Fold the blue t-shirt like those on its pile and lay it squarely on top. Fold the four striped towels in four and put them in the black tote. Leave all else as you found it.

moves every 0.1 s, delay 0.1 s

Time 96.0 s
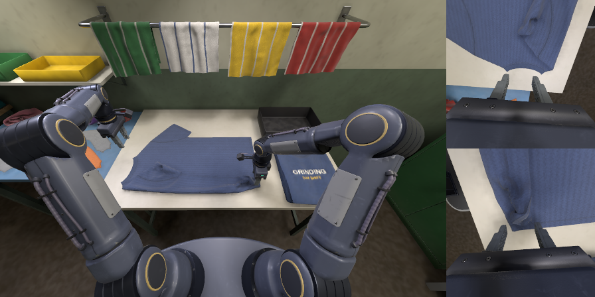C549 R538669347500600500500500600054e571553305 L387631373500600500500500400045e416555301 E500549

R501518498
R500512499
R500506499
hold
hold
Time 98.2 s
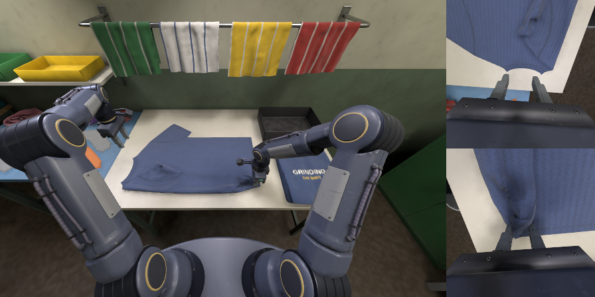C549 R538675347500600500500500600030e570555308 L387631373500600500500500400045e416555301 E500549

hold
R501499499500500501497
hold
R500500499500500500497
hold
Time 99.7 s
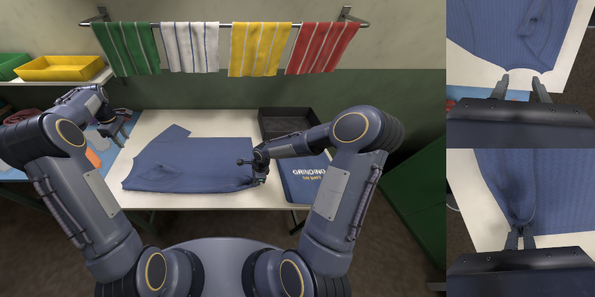C549 R538675347499600500500500600004e570555308 L387631373500600500500500400045e416555301 E500549

R500500499500500500497
R500500499
hold
R501499499500500500507
hold
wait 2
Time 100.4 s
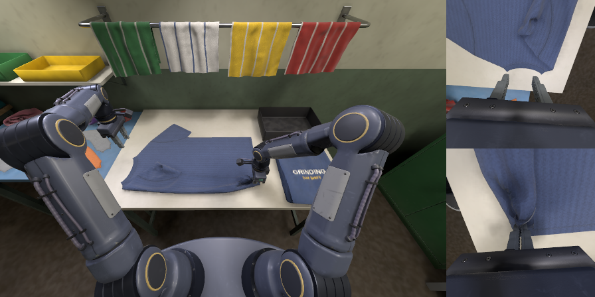C549 R538674347499600499500501600003e570555308 L387631373500600500500500400045e416555301 E500549

hold
hold
hold
R501495499
R502490498
R504484495
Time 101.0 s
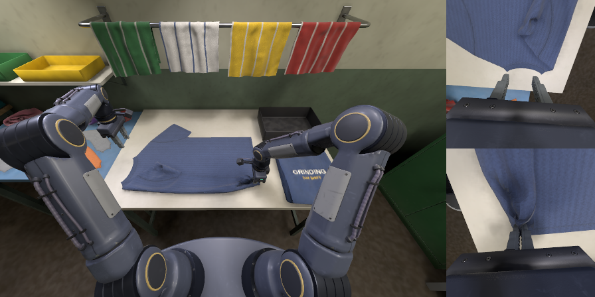C549 R539672347500600500500500600003e570554307 L387631373500600500500500400045e416555301 E500549

R504481494501500500500
R504480493
R504481492
R504481490
R503482488
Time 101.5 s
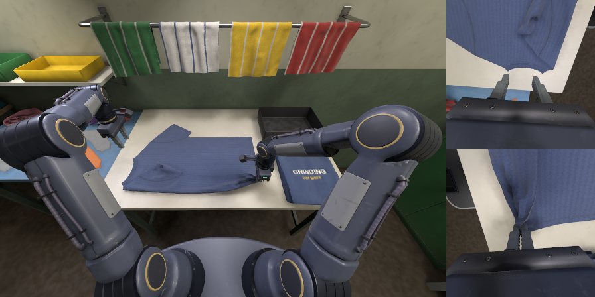C549 R541662343500600501500499600003e573548297 L387631373500600500500500400045e416555301 E500549

R503483487
R503483486
R503484486
R503484485
R503485485
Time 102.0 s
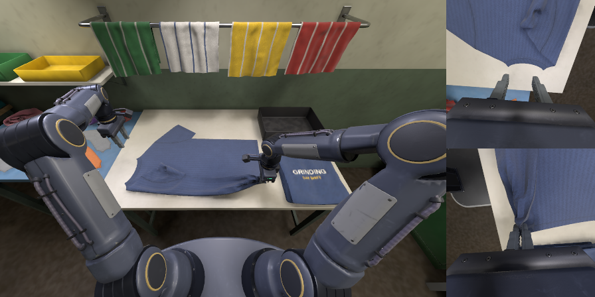C549 R542653336500600501500499600003e575543287 L387631373500600500500500400045e416555302 E500549

R503485485
R502487487
R501489489
R501491491
R501493493
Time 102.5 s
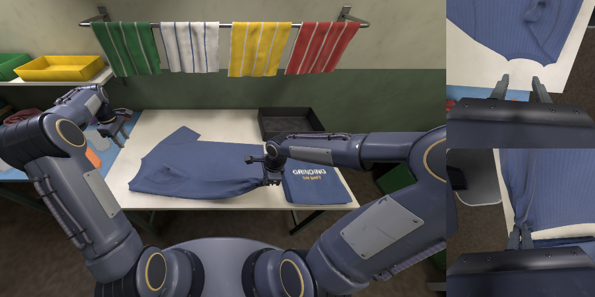C549 R543647330500600500500500600003e577540278 L387631373500600500500500400045e416555302 E500549

hold
R501499498
hold
hold
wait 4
R501504496498499500500
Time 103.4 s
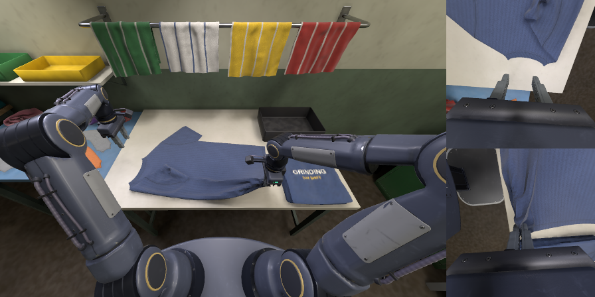C549 R543646329500600500500500600003e577540277 L387631373500600500500500400045e416555302 E500549

R503510493496499499500
R504516491494500499500
R504520490492500500500
R505523490491500500500
R505523492491500500500
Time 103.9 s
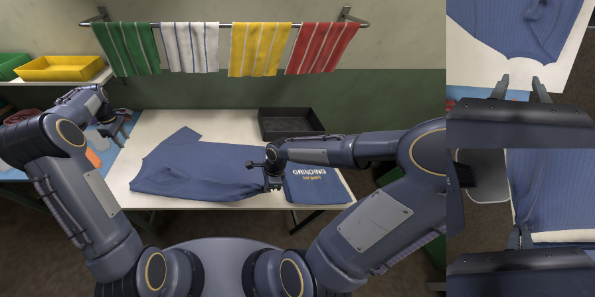C549 R545656325500599488500512599003e577543286 L387631373500600500500500400045e416555302 E500549

R505523495490500500500
R505523497489500500500
R504523498488500500500
R504521498487500500510
R503515499488500500506
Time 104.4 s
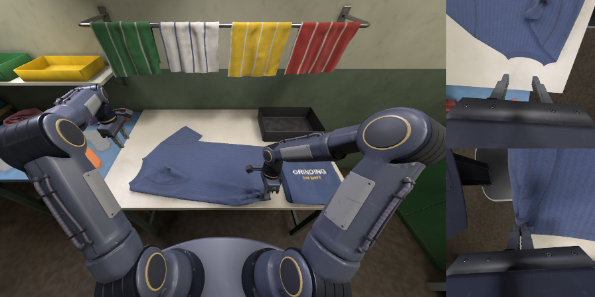C549 R547668324500594466500534594003e577553303 L387631373500600500500500400045e416555301 E500549

R502509500490500500526
R501504501
R501500502499500500529
R500497503504500500500
R500494504507500500500
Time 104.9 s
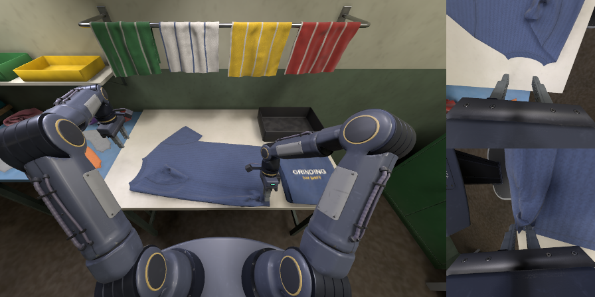C549 R547671325500591460500540591032e576557307 L387631373500600500500500400045e416555301 E500549

R500486504510500500500
R500479504511500500500
R500476503510500500500
R501477502508500500500
R501479502506500500500
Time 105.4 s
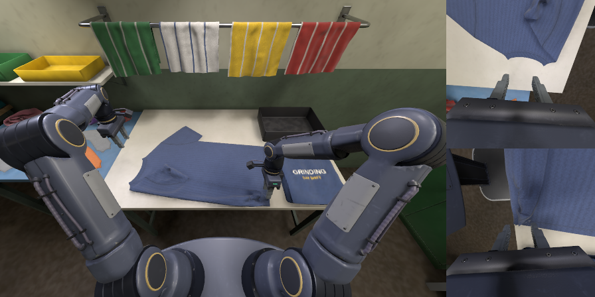C549 R547660327500597476500524597040e577548294 L387631373500600500500500400045e416555302 E500549

R500482501505500500500
R500486500504500500500
R500490500
R500495500501500500500
hold
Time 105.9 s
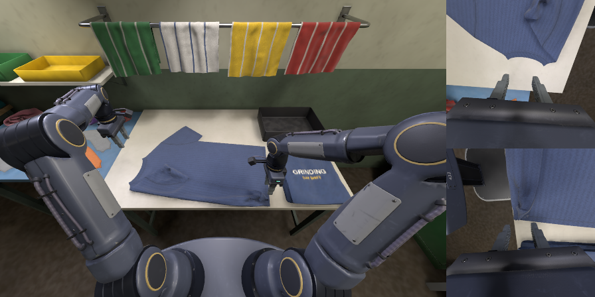C549 R547654328501598482500518598040e577544288 L387631373500600500500500400045e416555302 E500549

hold
hold
R501495499e501496501 L500494499e503495502
R501487499e501488501 L500486499e503487502
R501479499e500481500 L501478499e501481501
R500475499e500478498 L501474498e500479500
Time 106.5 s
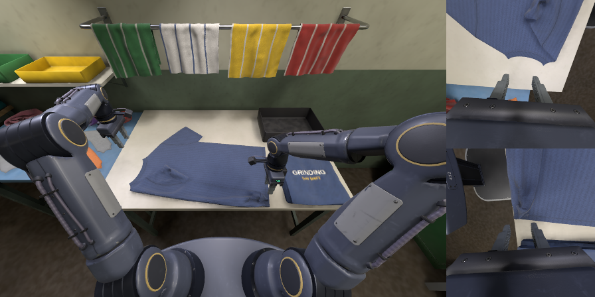C549 R547653328501598483500517598040e578543287 L387631373500600500500500400045e416554302 E500549

R500475499e500478498 L500474499e500479500
R500477499e500479500 L500477499e500480501
R500479499e500480501 L501480499e500481501
R500484499e500482504 L501484499e500482502
R501492499e500488506 L500491499e500487502
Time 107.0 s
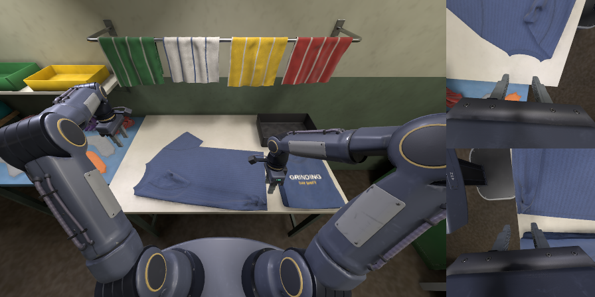C549 R547652328501598483500517598040e578543287 L387630373500600500500500400045e416554302 E500549

hold
hold
hold
hold
L501498499
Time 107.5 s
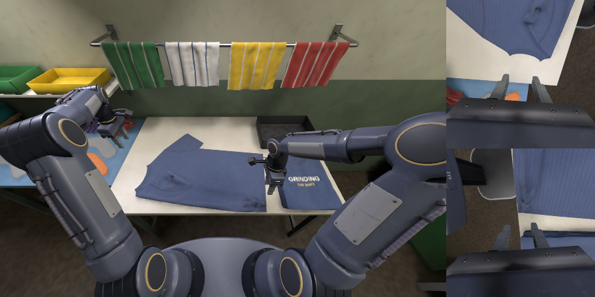C549 R547654328501598482500518598040e578544288 L387631373500600500500500400045e416555302 E500549

R500499499 B507501500
B520504500
B534506500
B546508500
B553509501
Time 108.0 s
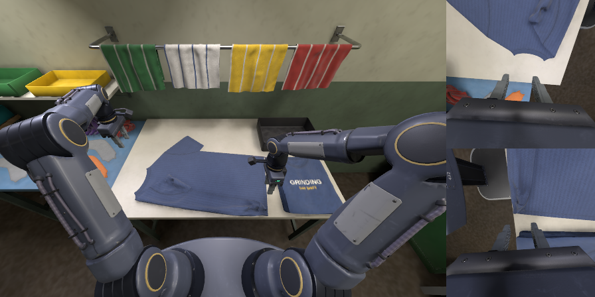C549 R547654328501599483500517599040e577544292 L387631374500600500500500400045e416555306 E500549

B556510501
B554510500
B548509500
B538507500
B526504500
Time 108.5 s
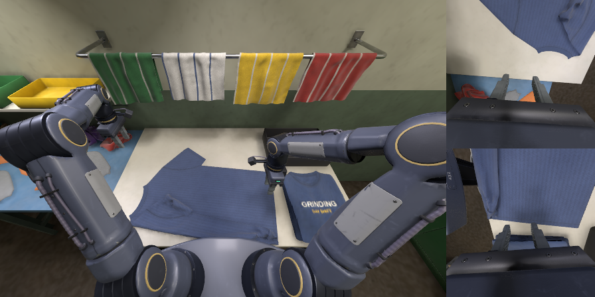C549 R547654327501598482500518598040e577544288 L387631373500600500500500400045e416555302 E500549

hold
hold
hold
hold
hold
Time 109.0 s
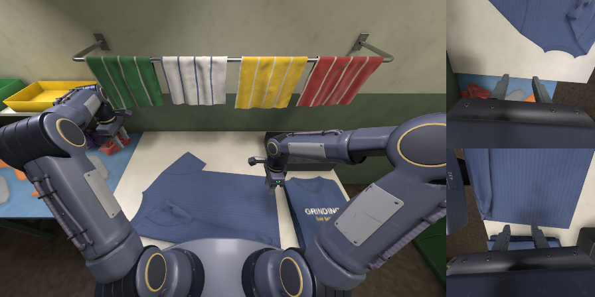C549 R547654328501599483500517599040e577544288 L387631373500600500500500400045e416555302 E500549

hold
hold
hold
R501501502501500500500 L507507499
R502504505502501500500 L514517500500501500497
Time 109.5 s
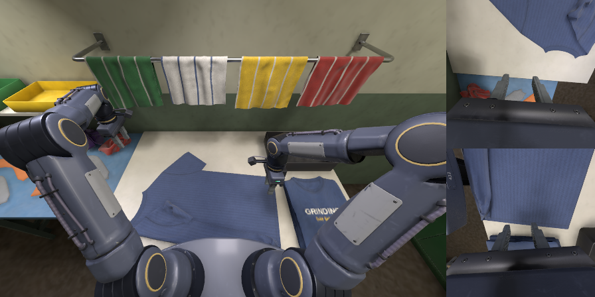C549 R547654328501598483500517598040e578544288 L387632373500600500500500400045e417555302 E500549

R503506508504502500500 L521524501500502500500
R504508510505502500500 L526530501500503500500
R504510510505502500500 L527531502
R505511512505502500500 L529532503500502500500
R505511513505502500500 L528531503500503500500
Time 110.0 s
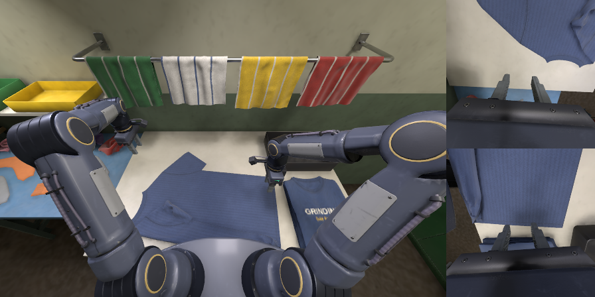C549 R549658333500599490503510599040e577546291 L400647374500600500497500400042e420557306 E500549

R505512513505502500500 L529531504501503500496
R506512513505502500500 L528530505501502500500
R506513514505502500497 L530531505500502500500
R507514515504502500500 L530531506500502500500
R507515515503502500500 L529531506
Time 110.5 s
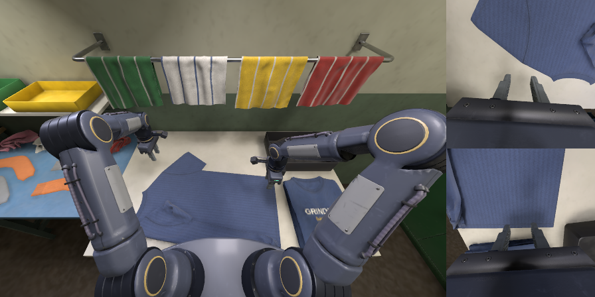C549 R552666341500600498507502600039e577549297 L416664377500600500492500400038e425562314 E500549

R508516514 L529530507500501499500
R509516514500502500500 L529528509
R509518516500502500500 L530528512501501500500
R508519517 L529525516
R507520516501501500500 L525520523500501500500
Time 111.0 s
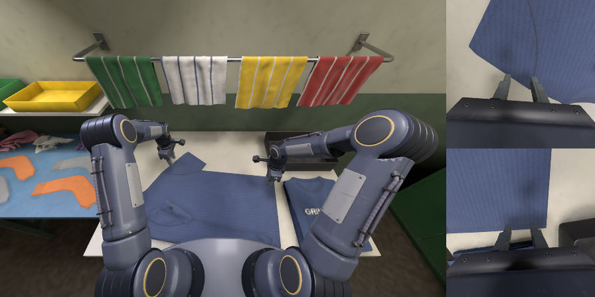C549 R556675350500600500510500600037e578557306 L431681383500600500490500401038e432572324 E500549

R506519515 L522515529
R504515512 L516510530
R503511508500500500500 L511506527
R502508505 L506503521
R501505503 L503501515
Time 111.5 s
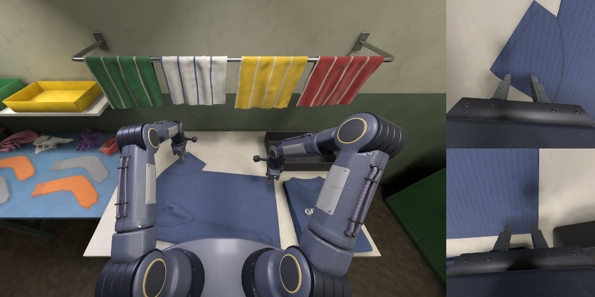C549 R559684357500600500511500599037e578564313 L441688398500600499489499401038e438587332 E500549

hold
L500499501
hold
L500499499
R500500500 L500500499
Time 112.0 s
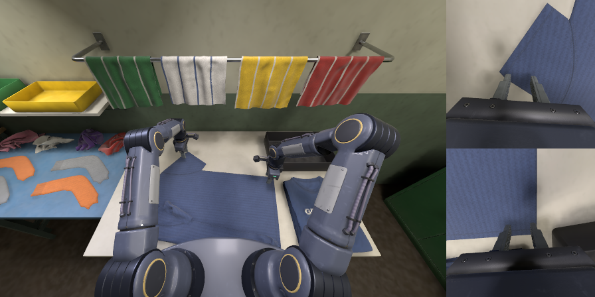C549 R559685358500600500511500599037e578564313 L441688401500600500489500401038e439590333 E500549

R500504501 L500502501
R500508501 L500505502
R500512502 L500509503
R499514503 L500510504501500500500
R499514503 L501510504
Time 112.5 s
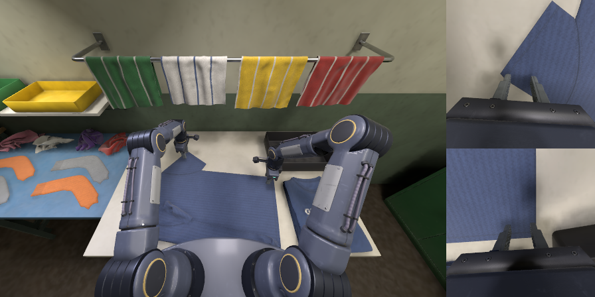C549 R559690359500600500511500599037e578568316 L441692403500600500489500401038e439594334 E500549

R500512503 L501508504
R500509501 L500506502
R500506500 L499504501
hold
R500500500
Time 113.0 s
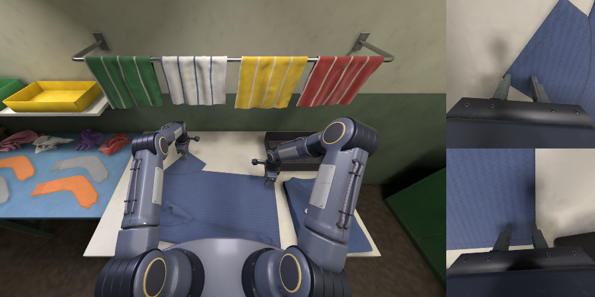C549 R559695360500600500511500599037e577571319 L442695404500600500489500401038e440598335 E500549

hold
L500499499
hold
R500500499 L500500499
R500501499 L500501499
R500502499 L500502499
L500502499
R500501499 L500503499
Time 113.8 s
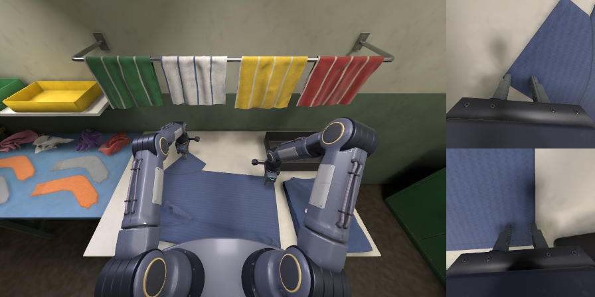C549 R559696360500600500511500599037e577572320 L442696404500600500489500401038e440598335 E500549

R500502499 L500503499
L500503498500500500497
L500503498500500500496
L500502499500500500490
L500502499500500500503
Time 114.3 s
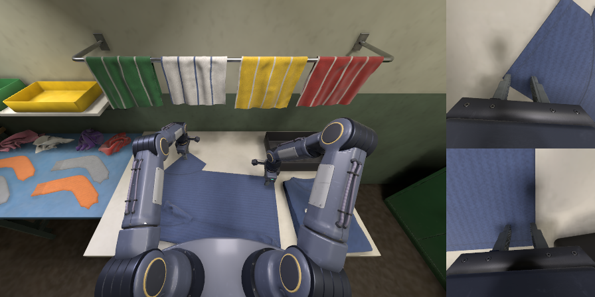C549 R559696360500600500511500599037e577572320 L442696405500600500489500401029e440599336 E500549

hold
hold
hold
hold
hold
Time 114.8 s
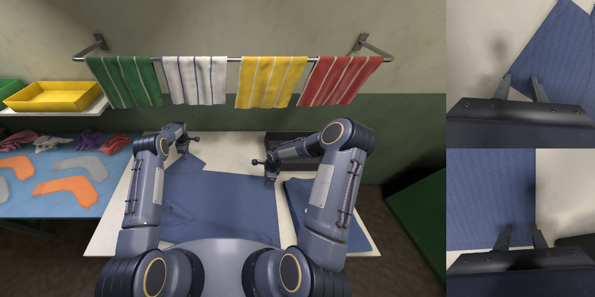C549 R559696360500600500511500599037e577572320 L442696405500600501490501401037e440599336 E500549

hold
R500502499500500500497 L500503498500500500497
R500501499 L500502498
hold
R500502499501500500497
hold
L500503498500500500497
R500501499
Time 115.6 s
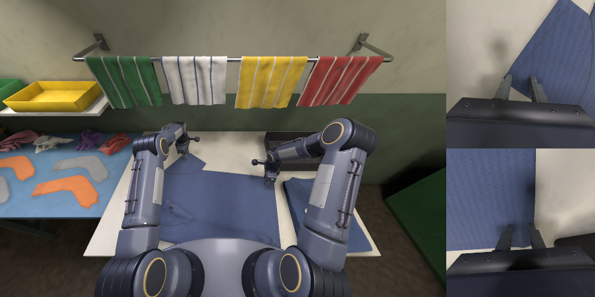C549 R559696360500600500511500599031e577572320 L442696405500600501490501401032e440599336 E500549

L500502498
R500502499500500499497 L500502498500500500497
hold
R500501498500500500497 L500502498500500500497
hold
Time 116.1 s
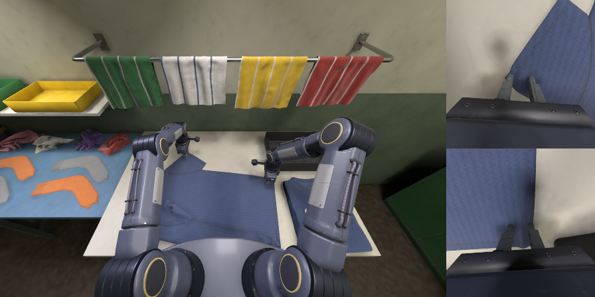C549 R559696360500600500511500599025e577572320 L442696405500600501490501401026e440599336 E500549

R500502499
hold
R500502498500500500497 L500503498500501500497
hold
R500501498500500500497 L500502498500500500497
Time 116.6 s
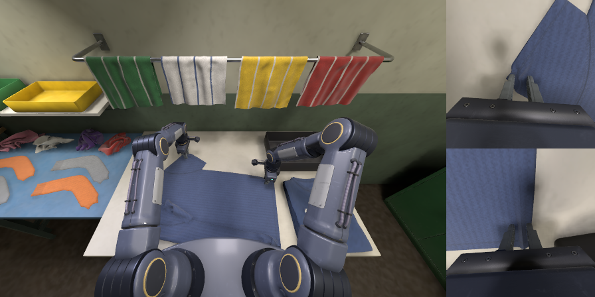C549 R559696360500600500511500599022e577572320 L442696405500600501489501401023e440599336 E500549

hold
R500502499
hold
R500502499500500500497 L500502498500500500497
hold
R500501499501500500497 L500503498500500500497
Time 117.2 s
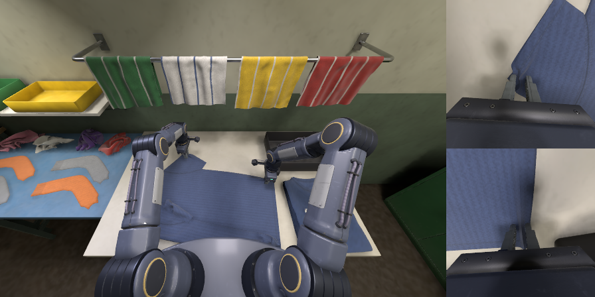C549 R559696360500600500511500599017e577572320 L442696404500600501489501401018e440598336 E500549

hold
R500502499 L500502498
hold
R500501499500500500497 L500502498500500500497
R500501498
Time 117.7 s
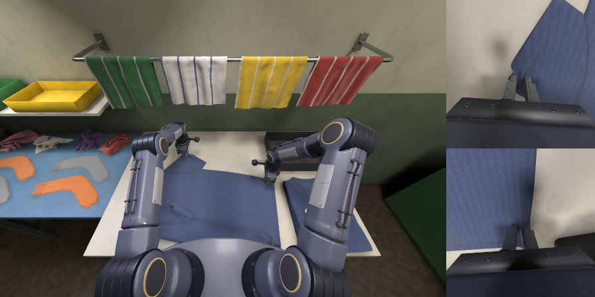C549 R559696360500600500511500599012e577572320 L442696404500600501489501401012e440598336 E500549

R500502498500500500497 L500502498500500500497
hold
R500501499500500500497 L500502498500500500497
hold
R500502499500500500503 L500502498499500500503
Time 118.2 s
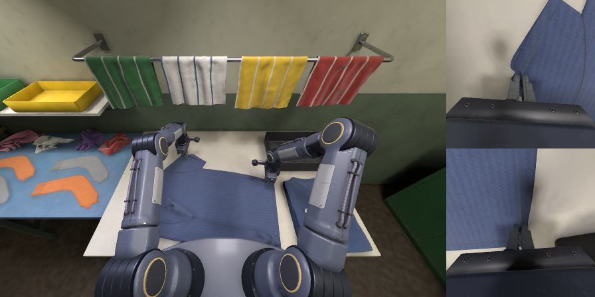C549 R559696360500600500511500599004e577572320 L442696404500600501489501401005e440598335 E500549

hold
R500501498500500500497 L500502498500500500497
hold
R500502498500500500497
L500502498500500500497
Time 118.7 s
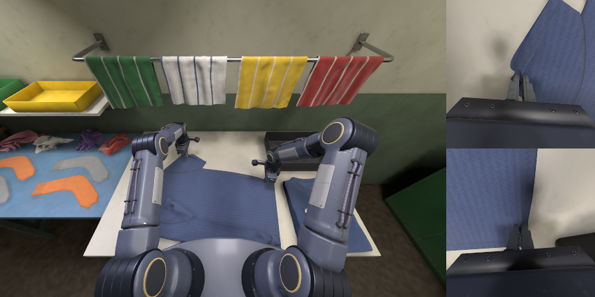C549 R559696360500600500511500599004e577572320 L442696404500600501489501401006e440598335 E500549

hold
hold
R500502499500500500506
hold
R500502499500500500506 L500502498499500500506
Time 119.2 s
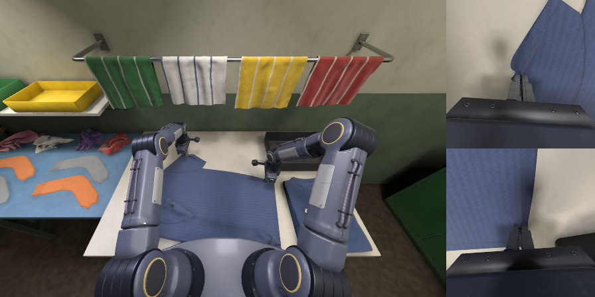C549 R559696360500600500511500599004e577572320 L442696404500600501489501401003e440598335 E500549

hold
L500502498500500500506
hold
hold
R500499499502500499500 L500496497501500500500
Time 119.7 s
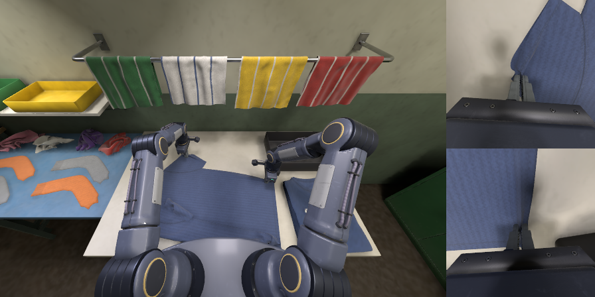C549 R559696360500600500511500599004e577572320 L442696404500600501490501401004e440598335 E500549

R500496499504500499500 L500490496503500500500
R500493499506500499500 L499481495505500500500
R500491499507500499500 L499476493505500500500
R500490498507500499500 L499474492506501500500
R500491497507500499500 L499476490506501499500
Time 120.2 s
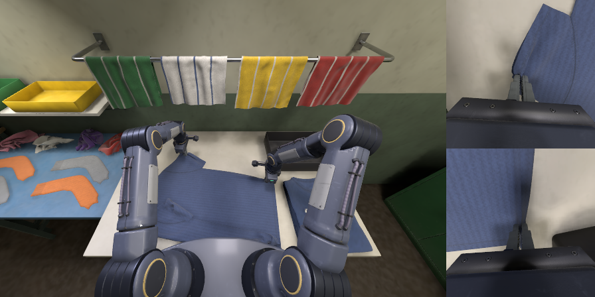C549 R559692359502599510511490599004e574566317 L441687401500600509489509401004e438584331 E500549

R499493497507500499500 L499477489506500499500
R499493497507500499500 L499478488505500499500
R500494496506500499500 L499478486505500499500
R500494495506500500500 L498480485506500500500
R499494495506500500500 L498481484506500500500
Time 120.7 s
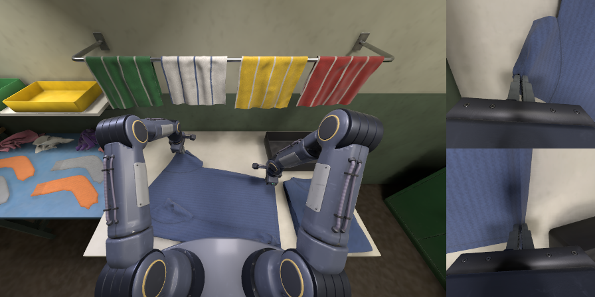C549 R559689358503598522511478597004e567560314 L441675395502598520489520403004e435568321 E500549

R499494494506500499500 L498481484505500499500
R499494494506500499500 L498482483504500499500
R499494493505500499500 L498483481504500499500
R499495493505500499500 L498484481505500500500
R500495493505500499500 L498485480505500500500
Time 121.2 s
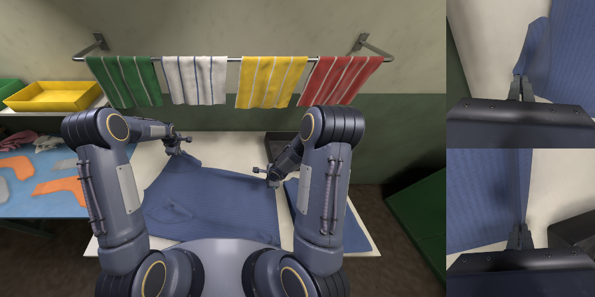C549 R558686355504595532510468594004e551556312 L440666386503596529489529405004e432556311 E500549

R500495493505500499500 L498486479505500499500
R500495492506500499500 L498488478505500499500
R499496492506500499500 L498490477505500500500
R499496492505500500500e471506499 L498491477504500500500
R500497492505500500500e476506499 L498492477504500499500
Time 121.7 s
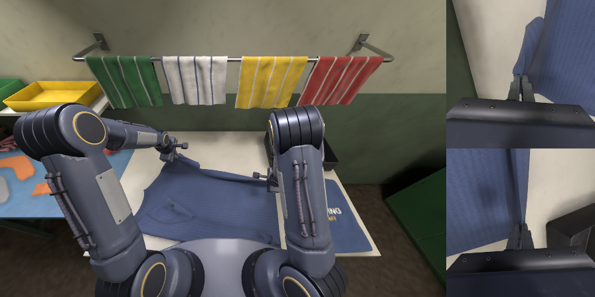C549 R558684351505591541510459590004e533557311 L439660374504592538490538408004e430548299 E500549

R500497491505500499500e478507499 L498492476504500499500
R500497491505500499500e480507500 L498493476504500500500
R499498491505500499500e480508500 L498494476505500500500
R499499492505500500500e482509501 L498496475505500500500
R500498492505500500500e484509501 L498498475504500499500
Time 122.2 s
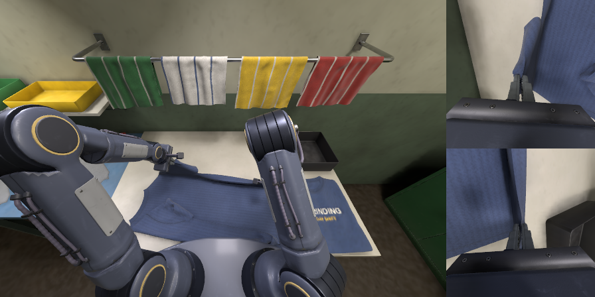C549 R558683347506587549509450586004e522561311 L437656362505589546490546412003e429542288 E500549

R500499492504500500500e485509502 L498500476503500500500
R500500492504500499500e487510503 L498503476503500500500
R500501493504500499500e488511503 L498506476504500500500
R500501493504500500500e489511504 L497508476504500500500
R500501493504500500500 L498510477503500500500
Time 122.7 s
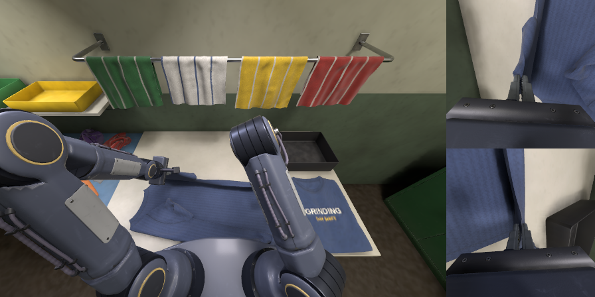C549 R557683344506583556509444582004e515566312 L436659349505585552490552415003e430539282 E500549

R500502493504500500500 L498511478503500499500
R499503494504500500500 L498512479504500499500
R500502494503500500500 L498513479504500500500
R500502494503500499500 L498514481503500500500
R500503494504500499500 L499515481503500500500e496511521
